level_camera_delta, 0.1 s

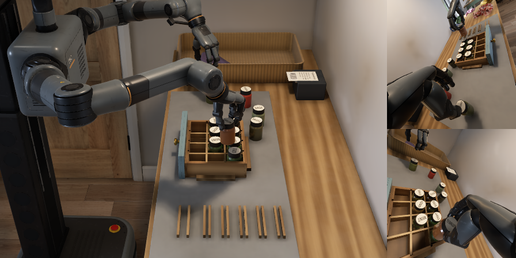R 86 841 1326, 1 100 -1, 71 -1 70, 32, tips 16 21 123, 26 70 125, 6 69 124, -13 41 57. L 26 853 1748, 1 100 0, -63 1 78, 49, tips 17 -14 123, 26 -79 125, 6 -80 125, -13 -40 67. Camera 1034, -1 55 84, 100 2 0

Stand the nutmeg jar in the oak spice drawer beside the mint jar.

R469521499500501501485t505539485i498478493m500482493r500501499 L500500500t500500500i500500500m500500500r500500500
